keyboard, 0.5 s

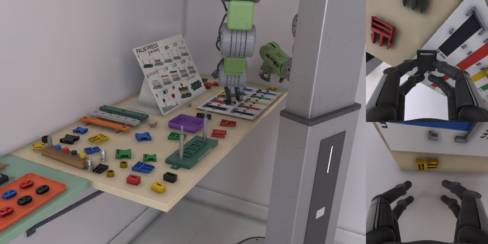R 476 584 2129, 27 64 71, -93 0 35, 61, tips 18 -39 147, 18 38 147, -18 38 147, -18 -38 146. L 239 589 1754, 15 99 4, -22 0 98, 17, tips 19 15 146, 18 -17 145, -18 -12 144, -18 10 144. Base. Camera 657, 1 37 93, 100 -4 0

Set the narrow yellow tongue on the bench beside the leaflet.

L> d38 f16 w2 e35 x16 index 0 2 0
